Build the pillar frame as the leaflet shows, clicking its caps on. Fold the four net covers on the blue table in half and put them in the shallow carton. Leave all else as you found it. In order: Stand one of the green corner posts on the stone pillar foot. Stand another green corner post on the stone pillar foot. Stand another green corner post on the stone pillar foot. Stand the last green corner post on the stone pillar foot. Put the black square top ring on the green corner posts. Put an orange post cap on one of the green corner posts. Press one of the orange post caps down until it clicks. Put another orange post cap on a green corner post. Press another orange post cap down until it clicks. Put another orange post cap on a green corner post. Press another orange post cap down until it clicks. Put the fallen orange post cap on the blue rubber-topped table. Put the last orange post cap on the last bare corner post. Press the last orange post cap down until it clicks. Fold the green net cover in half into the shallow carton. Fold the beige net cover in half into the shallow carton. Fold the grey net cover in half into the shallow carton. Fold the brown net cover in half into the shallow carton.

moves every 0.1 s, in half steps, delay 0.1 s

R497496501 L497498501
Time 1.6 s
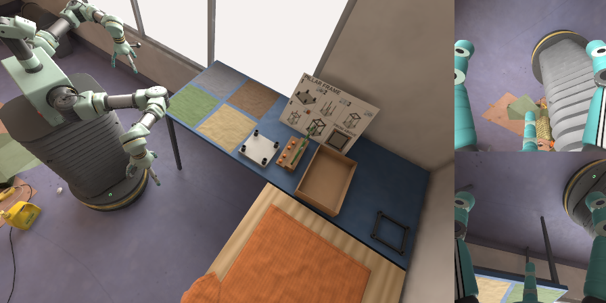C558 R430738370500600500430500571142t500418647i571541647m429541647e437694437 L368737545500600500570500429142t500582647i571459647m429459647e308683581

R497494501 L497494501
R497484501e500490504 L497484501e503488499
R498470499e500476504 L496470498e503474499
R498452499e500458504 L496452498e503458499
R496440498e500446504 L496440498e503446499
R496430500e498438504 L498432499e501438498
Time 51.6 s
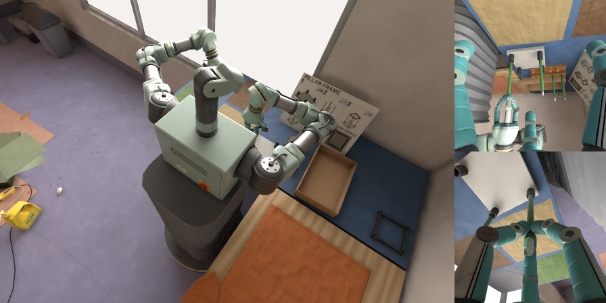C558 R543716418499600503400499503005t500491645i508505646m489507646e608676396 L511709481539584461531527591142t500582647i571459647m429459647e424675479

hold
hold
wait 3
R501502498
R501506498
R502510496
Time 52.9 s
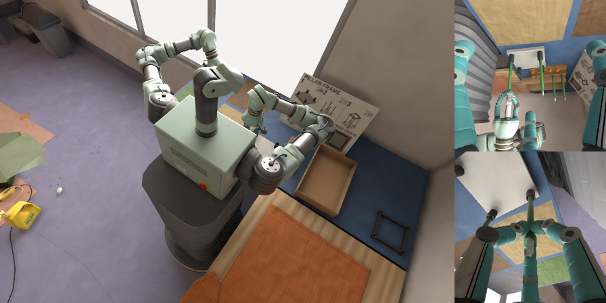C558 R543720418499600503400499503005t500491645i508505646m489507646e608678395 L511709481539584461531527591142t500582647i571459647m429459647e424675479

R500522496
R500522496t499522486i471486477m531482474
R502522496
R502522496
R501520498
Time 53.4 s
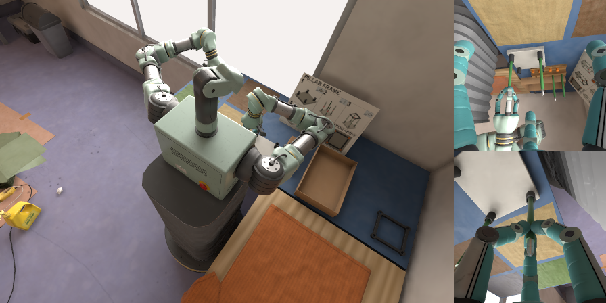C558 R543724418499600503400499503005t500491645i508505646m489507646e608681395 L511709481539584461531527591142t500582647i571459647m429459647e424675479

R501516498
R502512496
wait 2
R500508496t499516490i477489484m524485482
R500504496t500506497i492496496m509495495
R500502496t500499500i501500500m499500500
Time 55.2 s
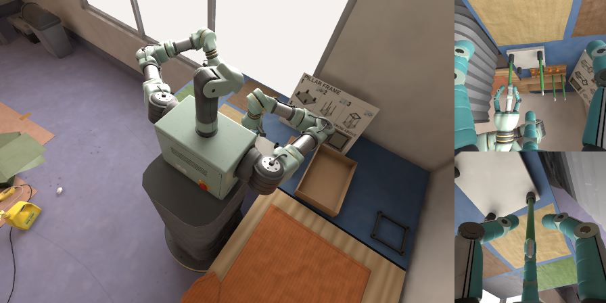C558 R543725418499600503400499503036t500474647i523513647m477513647e608682394 L511709481539584461531527591142t500582647i571459647m429459647e424675479

R499460497498500499500
R499446497496500498500
R499438497
R499436497496500498500e492458516
R499444497
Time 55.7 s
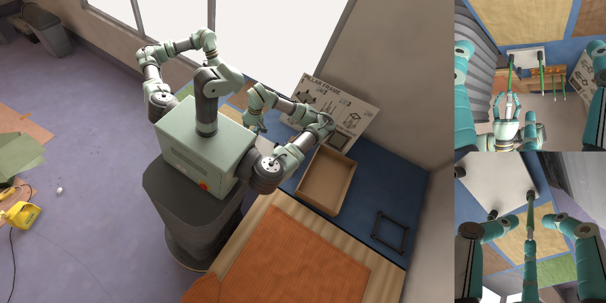C558 R543718418500600501400500504036t500474647i523513647m477513647e608676396 L511709481539584461531527591142t500582647i571459647m429459647e424675479

R504456497
R519472499498500499500
R540484501
R572494502
R596498503
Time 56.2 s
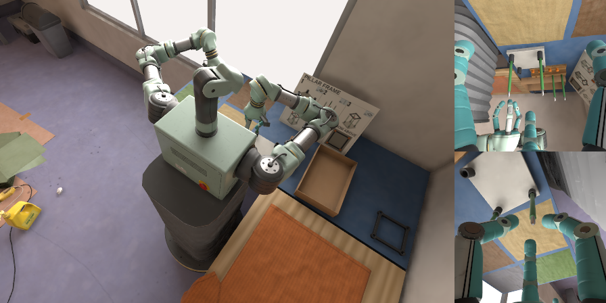C558 R545709418500600500400500503036t500474647i523513647m477513647e609670397 L511709481539584461531527591142t500582647i571459647m429459647e424675479

R611498505
R615498505
R616498507501500498500
R616498507
R616498507
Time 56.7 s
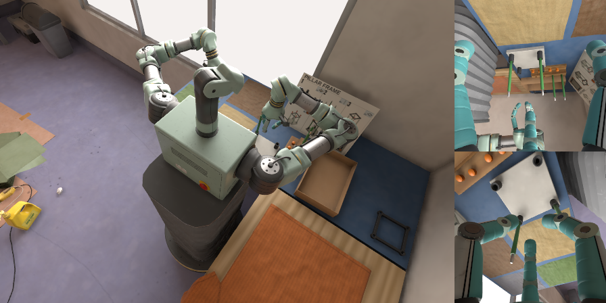C558 R567709420500600499400500503036t500474647i523513647m477513647e622667381 L511709481539584461531527591142t500582647i571459647m429459647e424675479

R617498506
R617498506
R617498506
R617498506
R616498507
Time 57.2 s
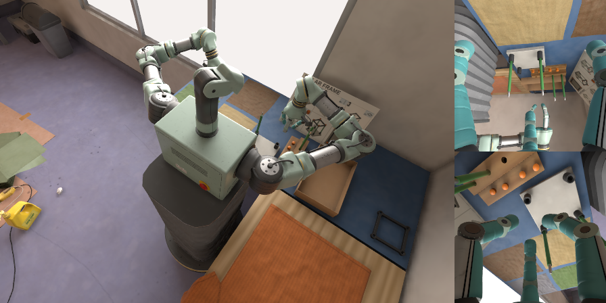C558 R591710422500600499400501503036t500474647i523513647m477513647e630664365 L511709481539584461531527591142t500582647i571459647m429459647e423675478

R614498507
R612498507
R597498504
R576498502
R547498500
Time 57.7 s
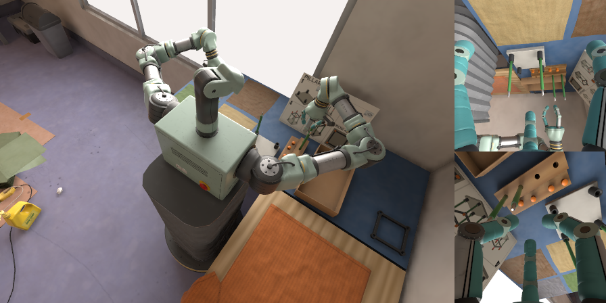C558 R614710424500600499400500503036t500474647i523513647m477513647e632661357 L511709481539584461531527591142t500582647i571459647m429459647e424675478

hold
hold
hold
hold
R499504497
R499512497
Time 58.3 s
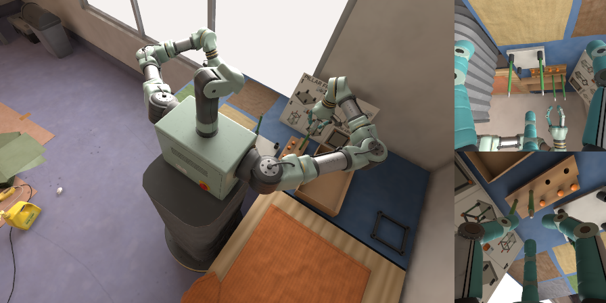C558 R620710424501600500400501503036t500474647i523513647m477513647e633660355 L511709480539584461531527591142t500582647i571459647m429459647e424675478

R499524497
R498534499
R498540499
R496542498
R497542496502500501500
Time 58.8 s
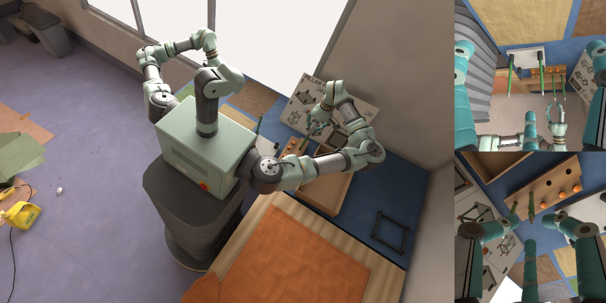C558 R620715424501600500400501503036t500474647i523513647m477513647e633663355 L511709481539584462531527591142t500582647i571459647m429459647e424675478

R499542497
R500542496
R501540498
R499536497
R499526497
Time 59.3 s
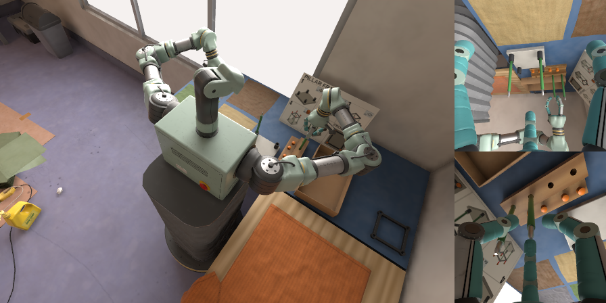C558 R620724424500600500400500503036t500474647i523513647m477513647e633669354 L511709480539584462531527591142t500582647i571459647m429459647e424675478

R499516497
hold
hold
hold
Rt500504500i496498500m505497500
Rt500505500i495497500
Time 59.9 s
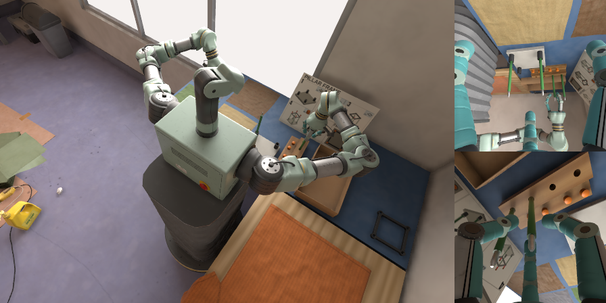C558 R620728424500600500400500503036t500474647i523513647m477513647e633671354 L511709480539584461531527591142t500582647i571459647m429459647e424675478

Rt500505500i495497500m506497500
Rt500505500i495497500m506497499
Rt500505500i495497500m506497500
Rt500505500i495497500m505497500
Rt500505500i495497500m505497500
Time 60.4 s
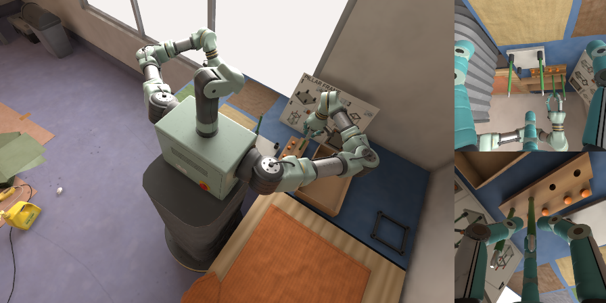C558 R620728424500600500400500503020t500482647i516509647m485509647e633671354 L511709481539584461531527591142t500582647i571459647m429459647e424675478

Rt500505500i495497499m505497499
Rt500505500i495497499m505497499
Rt500505500m503498500
Rt500509495i488493493m512493493
Rt500518488i476486482m523486482
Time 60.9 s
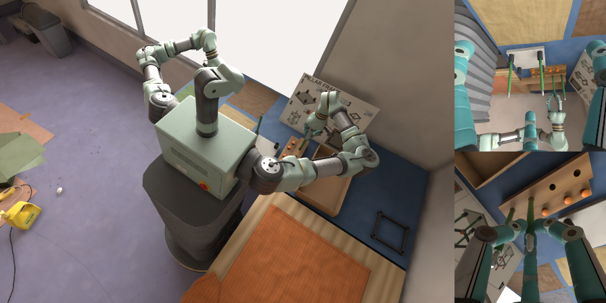C558 R620728424500600500400500503009t500488647i511506647m490506647e633671354 L511709480539584461531527591142t500582647i571459647m429459647e424675478

Rt500525482i468482472m531481471
Rt500524484i470483474m530482474
Ri470483475
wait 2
R499486497
R499474497
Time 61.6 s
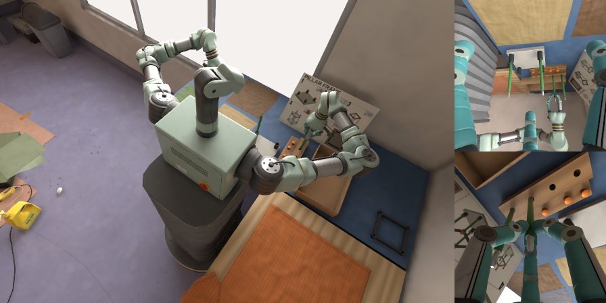C558 R620728424500600500400500503005t500489646i510506646m492505646e633671354 L511709480539584461531527591142t500582647i571459647m429459647e424675478

R499464497
R498460499
R497460496
R496460498
R496458498
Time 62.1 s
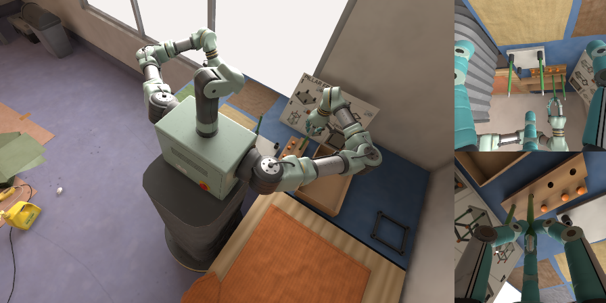C558 R620721424500600500400500503005t500489646i510506646m492505646e633668354 L511709480539584461531527591142t500582647i571459647m429459647e424675478

R496456498
R496452500
R492454498
R482466500
R470482500
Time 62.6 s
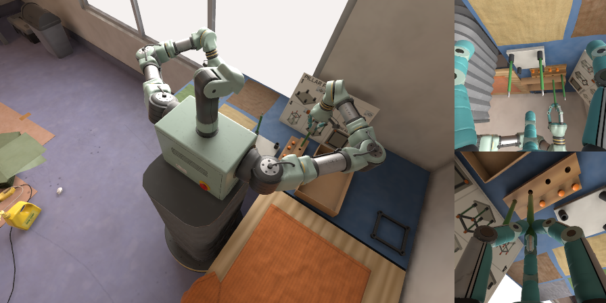C558 R619713424501600500400501503005t500489646i510506646m492505646e633663355 L511709481539584461531527591142t500582647i571459647m429459647e424675478

R452492504
R438498506
R429498505e488516535 Le504500502
R425500505
R422498506
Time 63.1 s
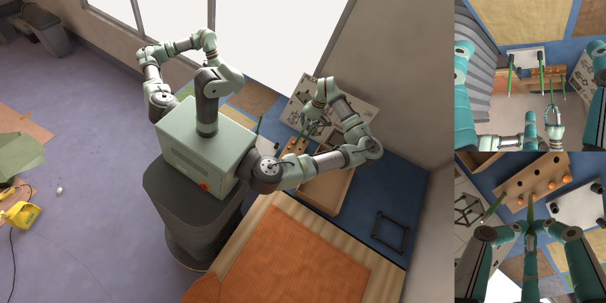C558 R608711425501600500400501503005t500489646i510506646m492505646e632662359 L511709481539584462531527591142t500582647i571459647m429459647e424675478

R422500506
R422498506
R426498503499500502500
R436498505
R449498502
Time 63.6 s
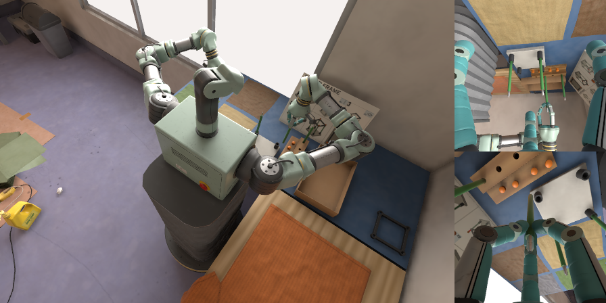C558 R593712427501600500400501503005t500489646i510506646m492505646e629665367 L511709481539584461531527591142t500582647i571459647m429459647e423675479

hold
R485498499
hold
hold
hold
R500502496
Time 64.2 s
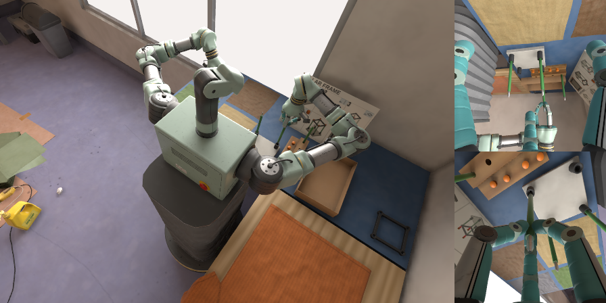C558 R588712428500600500400500503005t500489646i510506646m492505646e627666371 L511709481539584461531527591142t500582647i571459647m429459647e423675479

R500504496
R503508495
R503508495
R503508495
R502508496
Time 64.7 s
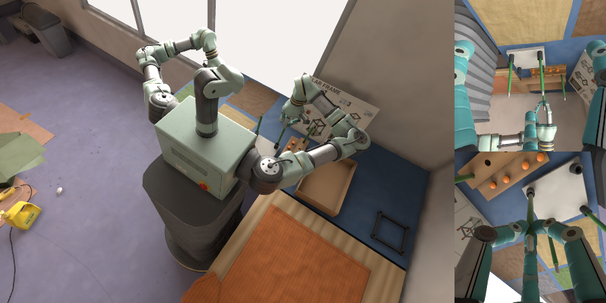C558 R588713427500600500400500503005t500489646i510506646m492505646e627666371 L511709481539584461531527591142t500582647i571459647m429459647e423675479

R502508496
R501510498
R499510497
R499510497
R499510497
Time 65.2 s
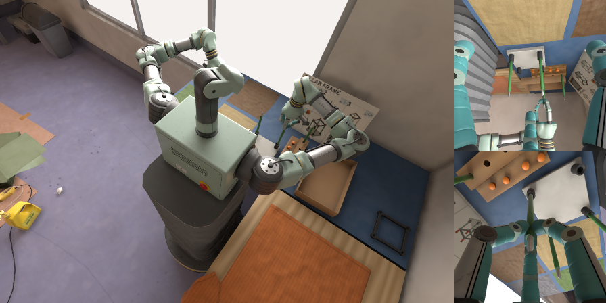C558 R588716427500600500400500503005t500489646i510506646m492505646e627668370 L511709481539584461531527591142t500582647i571459647m429459647e423675479

R499510497
hold
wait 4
R500502496
R500504496
R502510496
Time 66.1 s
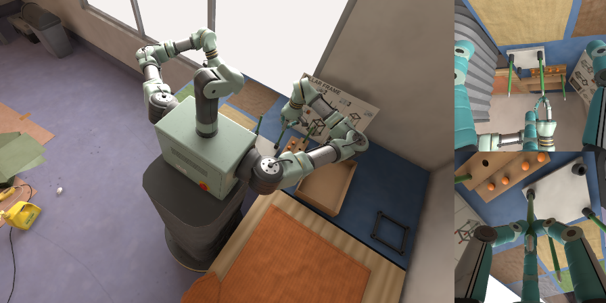C558 R588717427500600500400500503005t500489646i510506646m492505646e627669370 L511709481539584461531527591142t500582647i571459647m429459647e423675479

R501516498
R501522498
R500524496
R500524496
R500524496
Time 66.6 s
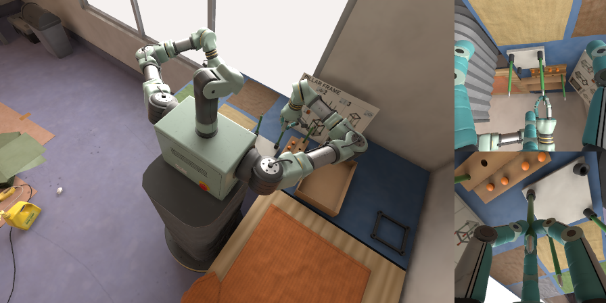C558 R588720427500600500400500503005t500489646i510506646m492506646e627671370 L511709481539584461531527591142t500582647i571459647m429459647e424675479

R502524496
R502524496i471483476m528481475
R502524496
R500524496
R500522496
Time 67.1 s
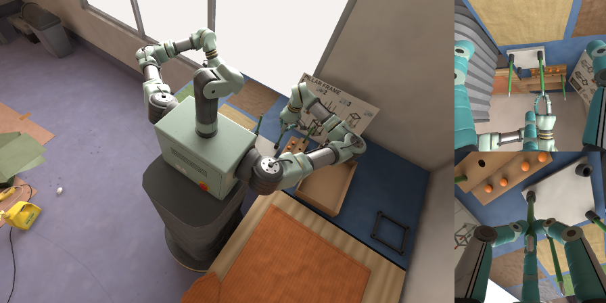C558 R588723427500600500400500503005t500489646i509506646m492505646e627673369 L511709481539584461531527591142t500582647i571459647m429459647e424675479

R499520497
hold
hold
R502512496500500500500
hold
hold
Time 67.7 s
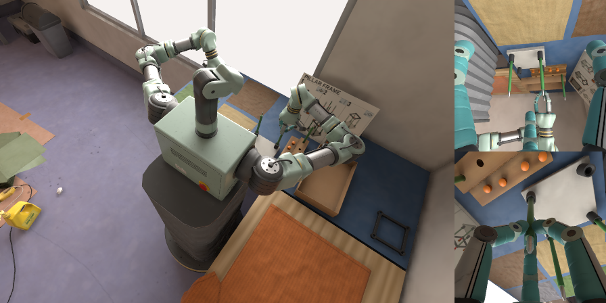C558 R588725428500600500400500503005t500489645i509506646m492505646e627674369 L511709480539584462531527591142t500582647i571459647m429459647e424675479

R502508496t500518489i477486484m522485483
R500506496t500506497i492495496m508495496
R500502496t500499500i501500500m499500500
R500500496t500498500i502501500m499501500
Rt500497500i502502500m498501500
Rt500497500i503502500m497502500
Rt500488500i511507500m488507500
Ri510506500
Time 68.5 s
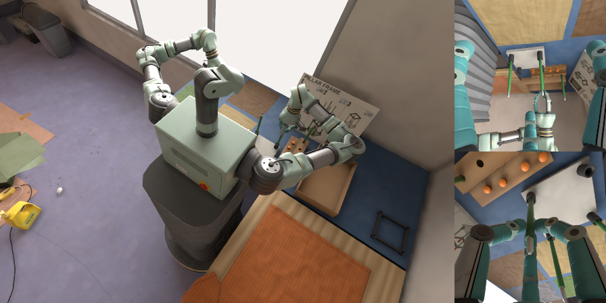C558 R588725427500600500400500503012t500485646i512507646m489507646e627674369 L511709481539584461531527591142t500582647i571459647m429459647e424675479

Rm491505500
R501496498
hold
Rt500500501
hold
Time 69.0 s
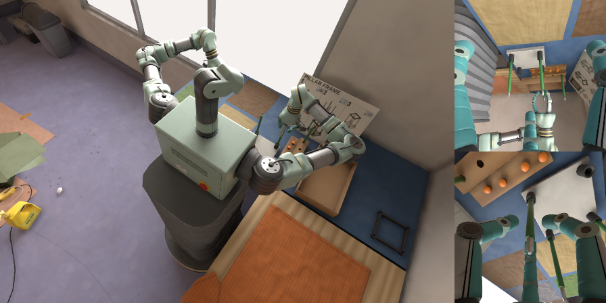C558 R588725427500600500400500503036t500474646i522513646m477513646e627674369 L511709481539584461531527591142t500582647i571459647m429459647e423675479

R501496498
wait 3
R499488497
R499476497
R499458497
R499444497
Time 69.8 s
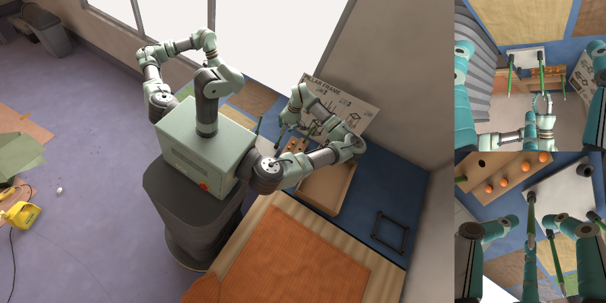C558 R588723428500600500400500503036t500475647i522513646m477513646e627673369 L511709481539584461531527591142t500582647i571459647m429459647e423675479

R500434496
R500432496
R500442496
R504454497
R519472503
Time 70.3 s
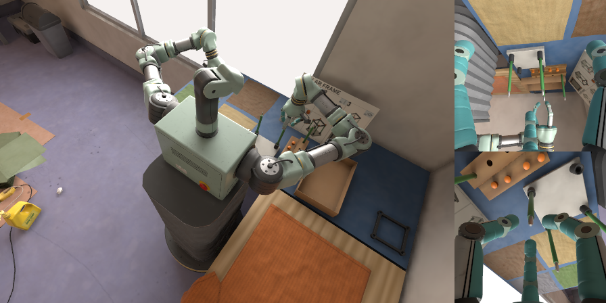C558 R588711427500600500400500503036t500475647i522513646m477513646e627665370 L511709481539584461531527591142t500582647i571459647m429459647e423675479

R539486507
R570496513
R595500517
R611500521
R618500522
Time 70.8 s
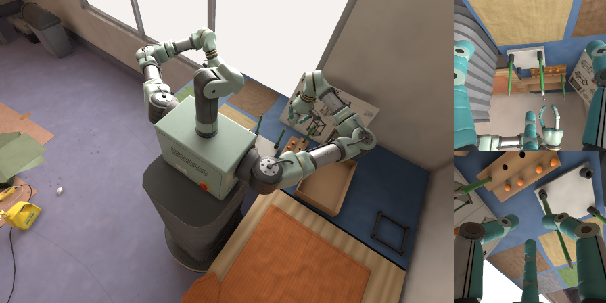C558 R600709430500600500400500503036t500475647i522513646m477513646e629662367 L511709481539584461531527591142t500582647i571459647m429459647e423675479

R617500524
R613500522
R599498519
R577498514
R546498507
